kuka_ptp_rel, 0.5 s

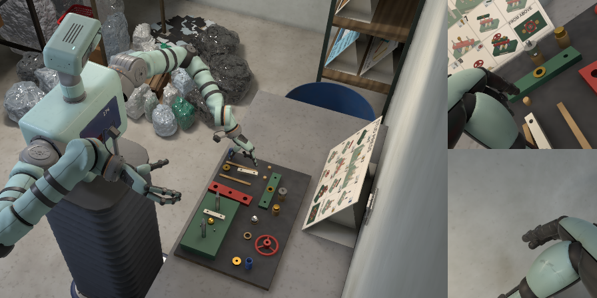R joints 82 88 -35 123 -136 82 -64, 463 -219 662, 65 71 -28, 72 -69 -9, 81, tips 13 -10 103, 18 89 104, 3 90 105. L joints 11 70 -36 112 48 -52 79, 414 340 104, 3 -21 -98, -98 -18 0, 61, tips 12 10 103, 13 -89 104, 5 -37 62. Torso joints 409. Base. Camera 892 -830 1608, -29 60 -75, 90 45 1

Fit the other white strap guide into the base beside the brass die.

R: PTP_REL {A1 0.08, A2 0.02, A3 0.02, A4 0.05, A5 0.01, A6 0.09, A7 0.00}
L: PTP_REL {A1 -1.93, A2 0.93, A3 -0.48, A4 -6.05, A5 0.67, A6 10.41, A7 -6.02}
L: GRIP(60.9)
